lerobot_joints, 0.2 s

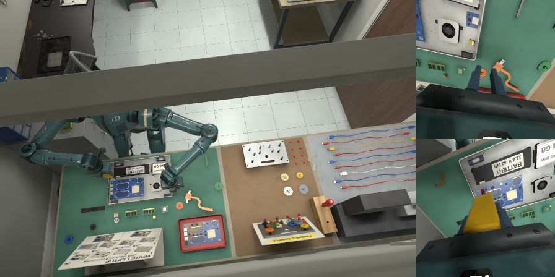R joints 98 16 -86 108 98 -93 83, 361 8 191, 2 1 -100, -17 98 0, 42. L joints 72 81 -69 117 -91 94 -130, 372 375 132, 0 0 -100, -26 97 0, 22. Torso joints 380. Base. Camera 659 643 1529, -39 -9 -92, -14 99 -3
{"right_j1.pos": 98.3, "right_j2.pos": 15.6, "right_j3.pos": -86.4, "right_j4.pos": 107.7, "right_j5.pos": 98.2, "right_j6.pos": -92.8, "right_j7.pos": 82.6, "right_grip.pos": 38, "left_j1.pos": 71.5, "left_j2.pos": 81.1, "left_j3.pos": -68.9, "left_j4.pos": 117.0, "left_j5.pos": -91.3, "left_j6.pos": 93.7, "left_j7.pos": -129.8, "left_grip.pos": 20, "t1.pos": 379.9, "forward.pos": 0.0, "left.pos": 0.0, "turn_left.pos": 0.0}

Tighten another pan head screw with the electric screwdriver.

{"right_j1.pos": 97.6, "right_j2.pos": 20.6, "right_j3.pos": -86.5, "right_j4.pos": 110.2, "right_j5.pos": 97.9, "right_j6.pos": -93.3, "right_j7.pos": 80.0, "right_grip.pos": 29, "left_j1.pos": 71.5, "left_j2.pos": 81.1, "left_j3.pos": -68.9, "left_j4.pos": 117.0, "left_j5.pos": -91.3, "left_j6.pos": 93.6, "left_j7.pos": -129.8, "left_grip.pos": 20, "t1.pos": 380.0, "forward.pos": 0.0, "left.pos": 0.0, "turn_left.pos": 0.0}
